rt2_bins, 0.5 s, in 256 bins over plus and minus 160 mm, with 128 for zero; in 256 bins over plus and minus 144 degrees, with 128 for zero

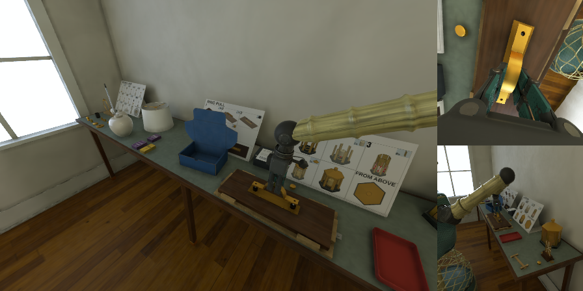R 606 -259 869, 1 -1 -100, -78 63 -1, 23. Camera 140 -6 1350, 85 -5 -52, -6 -100 0

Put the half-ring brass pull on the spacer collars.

0 128 128 120 128 128 128 227
